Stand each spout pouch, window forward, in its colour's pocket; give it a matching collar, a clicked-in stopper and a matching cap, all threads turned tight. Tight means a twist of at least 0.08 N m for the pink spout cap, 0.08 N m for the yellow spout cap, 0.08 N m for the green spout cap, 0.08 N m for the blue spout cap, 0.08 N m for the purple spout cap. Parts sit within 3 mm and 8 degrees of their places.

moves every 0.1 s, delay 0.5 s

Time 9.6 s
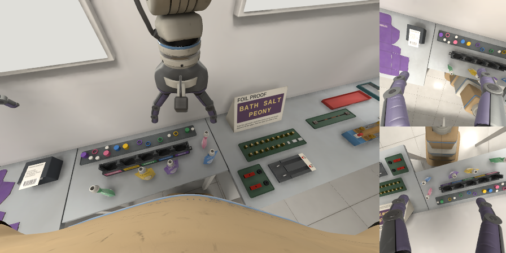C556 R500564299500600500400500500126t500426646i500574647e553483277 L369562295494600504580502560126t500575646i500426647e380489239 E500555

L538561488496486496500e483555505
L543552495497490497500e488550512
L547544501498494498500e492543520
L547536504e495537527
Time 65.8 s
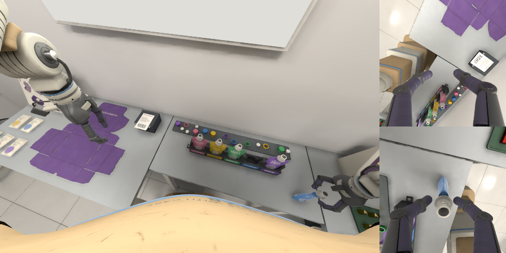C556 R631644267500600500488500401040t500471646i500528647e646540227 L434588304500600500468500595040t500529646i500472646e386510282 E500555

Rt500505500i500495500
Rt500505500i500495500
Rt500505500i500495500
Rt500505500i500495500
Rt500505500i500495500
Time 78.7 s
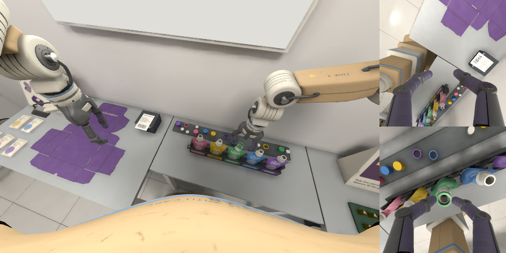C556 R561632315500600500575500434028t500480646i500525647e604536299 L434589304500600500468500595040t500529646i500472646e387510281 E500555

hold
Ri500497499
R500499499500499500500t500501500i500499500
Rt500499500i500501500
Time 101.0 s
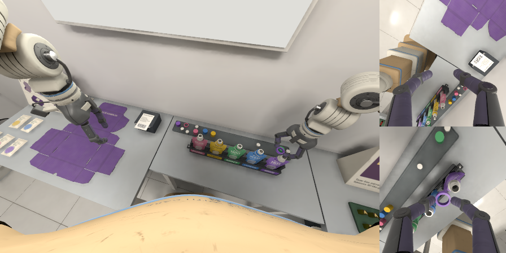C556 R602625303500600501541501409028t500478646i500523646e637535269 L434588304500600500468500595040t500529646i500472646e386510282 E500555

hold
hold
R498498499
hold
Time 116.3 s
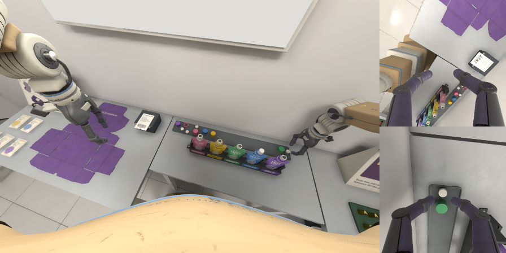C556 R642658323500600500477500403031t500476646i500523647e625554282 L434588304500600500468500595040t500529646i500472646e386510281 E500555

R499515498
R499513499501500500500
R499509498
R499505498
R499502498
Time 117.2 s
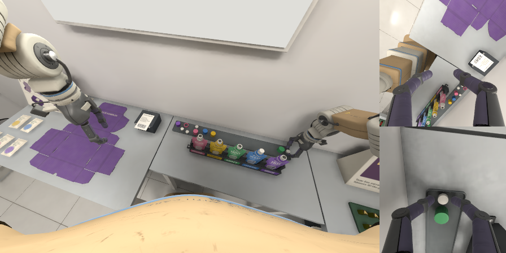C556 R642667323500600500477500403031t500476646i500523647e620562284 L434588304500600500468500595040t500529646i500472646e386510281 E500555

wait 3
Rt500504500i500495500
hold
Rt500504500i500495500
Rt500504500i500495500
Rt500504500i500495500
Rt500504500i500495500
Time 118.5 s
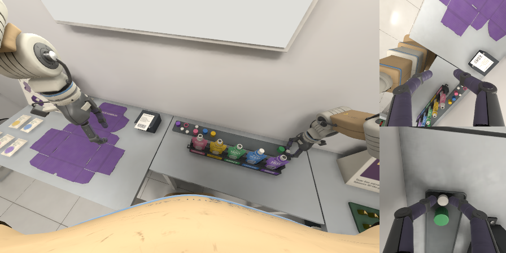C556 R642667323500600500477500403021t500481646i500518647e619563284 L434588304500600500468500595040t500529646i500472646e386510281 E500555

R495474493
R490464488
R483457483
R475453480
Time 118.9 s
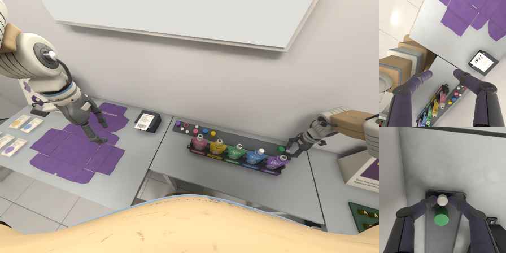C556 R642667323500600500477500403018t500482646i500516646e619563284 L434588304500600500468500595040t500529646i500472646e386510281 E500555

R469453479
R464455479e514477481
R459458478e509480486
R456462477
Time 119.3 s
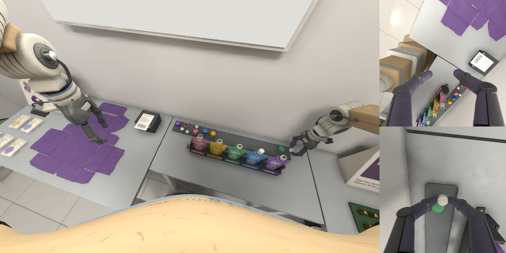C556 R638654320500600501477501403017t500483646i500516647e631550276 L434588304500600500468500595040t500529646i500472646e386510281 E500555

R456466479
R458473481
R463480484
R470489487e494491511
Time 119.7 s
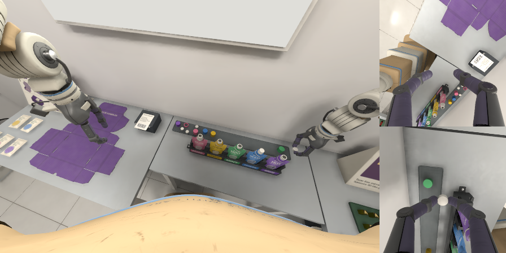C556 R627637313500600502477502403017t500483646i500516647e637541268 L434587304500600500468500595040t500529646i500472646e386510281 E500555

R481497491e493492511
R491499496
hold
hold
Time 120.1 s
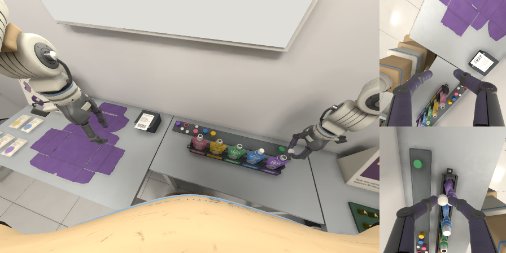C556 R610626305500600502477502403017t500483646i500516647e639537264 L434588304500600500468500595040t500529646i500472646e386510281 E500555

hold
hold
hold
R500499499
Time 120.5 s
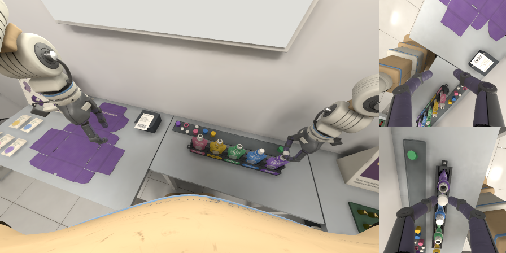C556 R604624302500600501477501403017t500483646i500516647e638534267 L434588304500600500468500595040t500529646i500472646e386510281 E500555

R500500499
hold
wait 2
R502501497
R505503496
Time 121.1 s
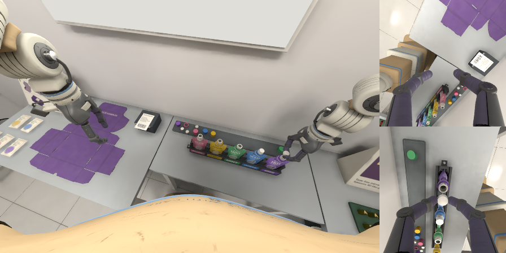C556 R604624302500600500477500403017t500483646i500516647e638534267 L434588304500600500468500595040t500529646i500472646e386510281 E500555

R506506496
R504507498
R502508499
R501508499
R499508499
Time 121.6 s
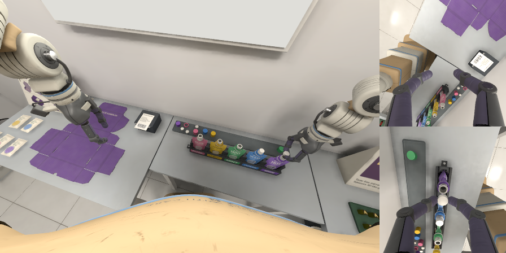C556 R605626302500600500477500403017t500483646i500516647e638535266 L434588304500600500468500595040t500529646i500472646e386510281 E500555

R499507499
R499504499
R499501498500501500500
hold
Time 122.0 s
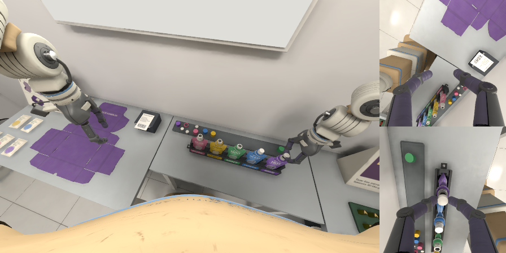C556 R606629302500600500477500403017t500483646i500516647e638536266 L434588304500600500468500595040t500529646i500472646e386510281 E500555

R500499499
hold
hold
Rt500502499i500496498
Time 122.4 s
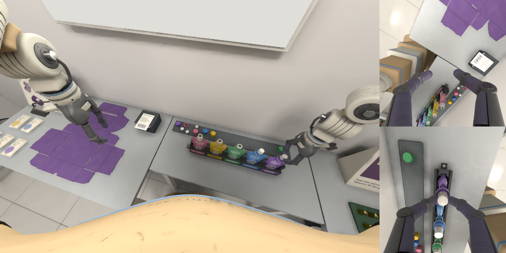C556 R606632302500600500477500403017t500483646i500516647e638537267 L434588304500600500468500595040t500529646i500472646e386510281 E500555

Rt500501500i500499500
Rt500499500i500501500
Rt500497500i500503500
Rt500496500i500504500
hold
R499498499t500499500
hold
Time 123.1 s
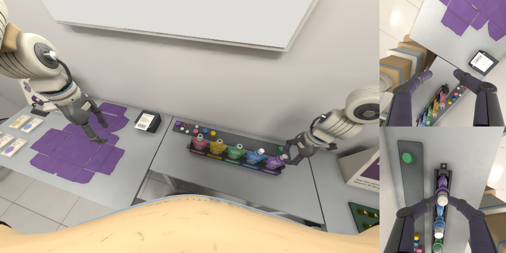C556 R606632301500600500476500403018t500482646i500517647e638537267 L434588304500600500468500595040t500529646i500472646e386510281 E500555

hold
hold
R499497500
R499493500
R500490499
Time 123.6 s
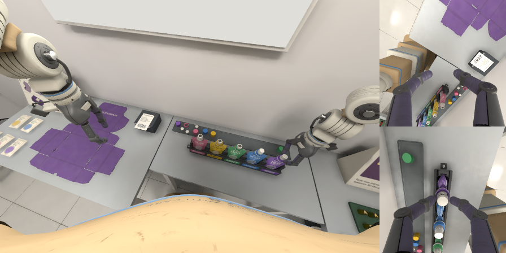C556 R606632301500600500476500403025t500479646i500521647e638537267 L434588304500600500468500595040t500529646i500472646e386510281 E500555

R500489499
R499491499
R499494499
hold
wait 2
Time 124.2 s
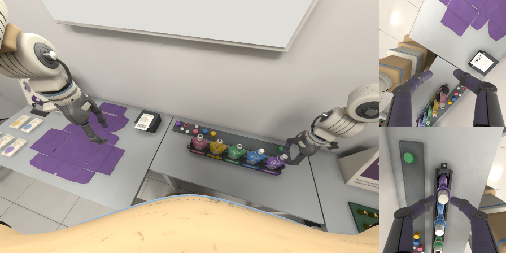C556 R606630302500600500476500403025t500479646i500521647e638537266 L434588304500600500468500595040t500529646i500472646e386510281 E500555

R499499499500499499500t500505500i500494500
R499500499
Rt500505500i500494500
Rt500505500i500494500
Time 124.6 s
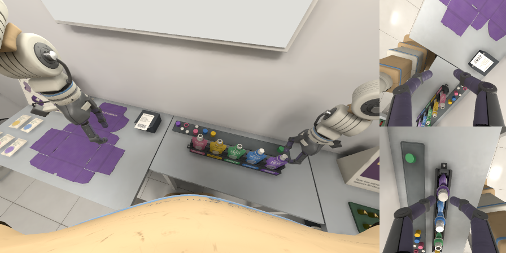C556 R606628302500600500476500403025t500479646i500521647e638536266 L434588304500600500468500595040t500529646i500472646e386510281 E500555

R500499498t500505500i500494500
R500500498t500505500i500494500
Rt500505500i500494499
R499501499t500505500i500493499
R499503500t500503500i500497500
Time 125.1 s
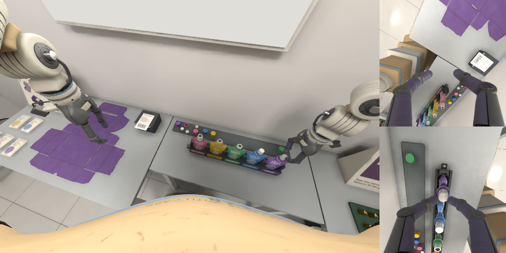C556 R606628302501600500477500403016t500484646i500516647e638536266 L434588304500600500468500595040t500529646i500472646e386510281 E500555

R499506499t500516492i500476487
R500510499t500530479i500456466
R500512499t500540467i500446446
R500513499i500447447
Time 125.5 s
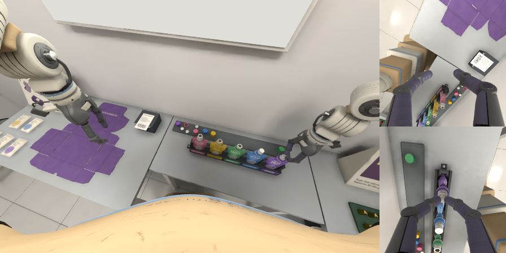C556 R606629302500600500477500403004t500489646i500510647e638536266 L434588304500600500468500595040t500529646i500472646e386510281 E500555

hold
R500510499
R500508499
R500505499
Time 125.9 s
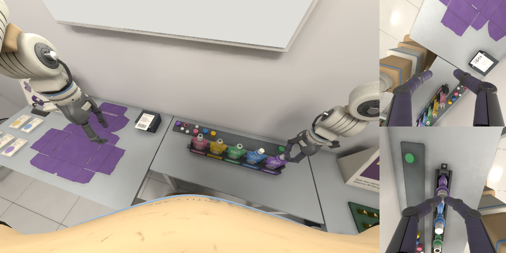C556 R607629302501600500477501403003t500490646i500509647e639537267 L434588304500600500468500595040t500529646i500472646e387510282 E500555

R500504499
R500503499
hold
hold
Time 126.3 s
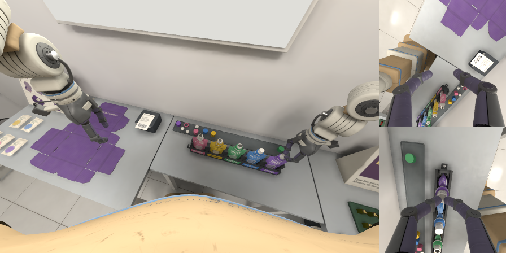C556 R607629303501600500477500403003t500490646i500509646e639537268 L434588305500600500468500595040t500529646i500472646e387510283 E500555

R497491499500498500500t500537473i500450455
R493479499500496500500t500518488i500471480
R482466501500492500500t500492498i500505497e494480509
R472459501500488500500t500482500i500519500e489468515
